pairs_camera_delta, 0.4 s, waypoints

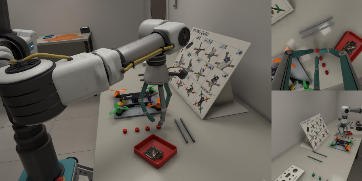R 78 100 697, 8 90 42, -73 34 -59, 24, tips 0 -18 199, 16 9 199, -16 9 199. Base. Camera 428, -8 -90 -42

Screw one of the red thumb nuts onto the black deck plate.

position x=+3 y=+22 z=+9 rotation rx=+0.0 ry=-0.1 rz=-0.1 thumb thumb_x=+0 thumb_y=+0 thumb_z=+0 index index_x=+1 index_y=+0 index_z=-1 middle middle_x=+1 middle_y=+0 middle_z=+0 | base forward=+0 left=+0 turn_left=+0.0
